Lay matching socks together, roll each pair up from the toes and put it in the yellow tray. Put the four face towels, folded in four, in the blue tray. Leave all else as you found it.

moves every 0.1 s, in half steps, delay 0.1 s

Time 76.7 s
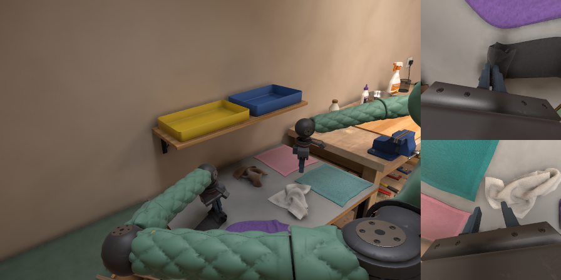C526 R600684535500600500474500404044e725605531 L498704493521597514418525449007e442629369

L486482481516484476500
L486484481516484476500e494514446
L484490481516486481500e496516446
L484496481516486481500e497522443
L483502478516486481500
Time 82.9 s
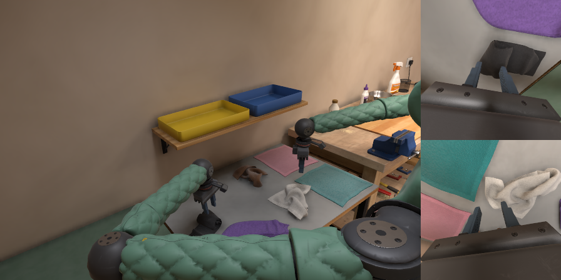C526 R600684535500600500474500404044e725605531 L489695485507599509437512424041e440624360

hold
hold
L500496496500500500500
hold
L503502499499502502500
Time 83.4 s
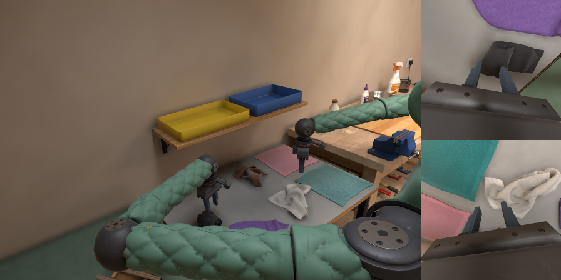C526 R600683535500600500474500404044e725605531 L491694486503600504436505424041e441621368

L506516502492508510500
L509530506482516517503
L512536507478522521500
L512536507479520520500
L507532503486512514500
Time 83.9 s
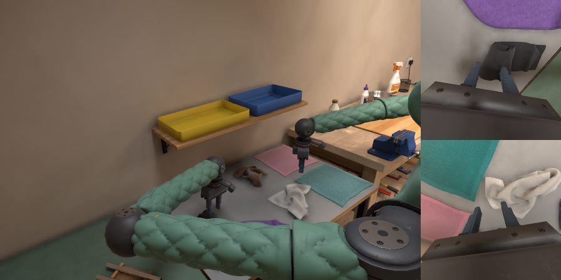C526 R600684535500600500474500404044e725605531 L493701488491599492427488433044e444621378

L503528499
L498528495
L500526496
L501524498e507516514
L501524498500500500495e506510513
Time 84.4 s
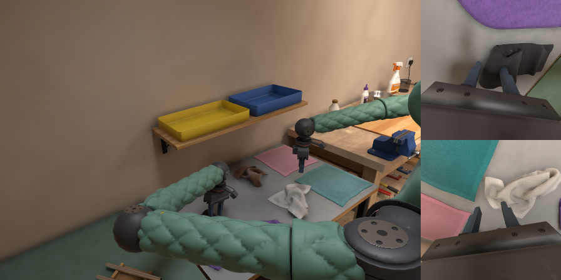C526 R600683535500600500474500404044e725605531 L493709488487598488426482435044e446624384

L499516497503500499500e503508508
L496508494503500497490e501512498
L494504493
L497506492502500496494
L497506492
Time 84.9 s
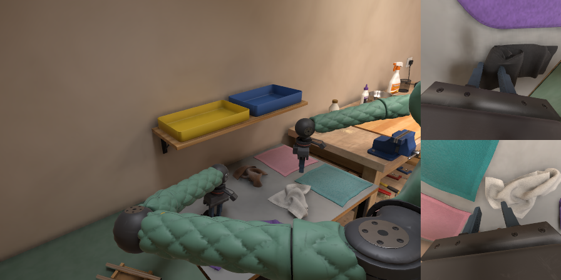C526 R600683535500600500474500404044e725605531 L493711488487599489426483435029e446624384

L497506492503500497495
L495506491503500497500
L495508491504500495494
L495508491
L497508492502500496494
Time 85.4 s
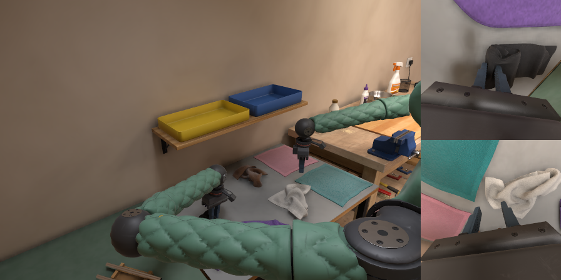C526 R600684535500600500474500404044e725605531 L491711487489599491425486435019e445625381

L495508491502500496500
L495510491503500497494
L493510491503500497500
L493510491502500496495
L495510491501500498495
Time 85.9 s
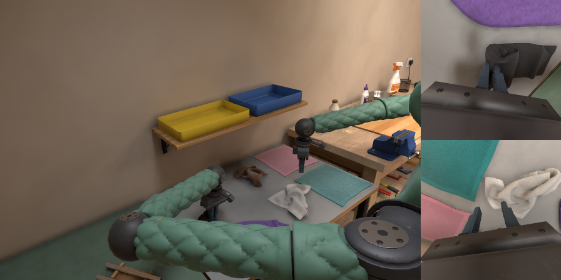C526 R600684535500600500474500404044e725605531 L491711486491599493425489435008e445625378

L495510491
hold
hold
hold
hold
L495500491507496492500
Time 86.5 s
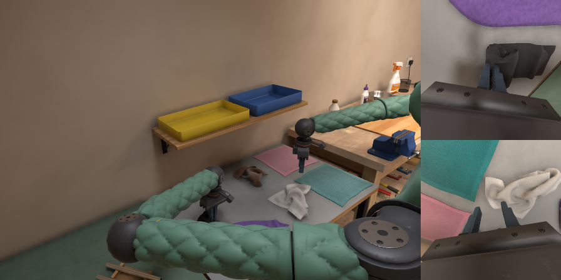C526 R600684535500600500474500404044e725605531 L490711486492599493425489435008e444625377

L494492489515494484500
L493486486516492481500
L494478489519492480500
L496476490519492480500
L496474490518492482500
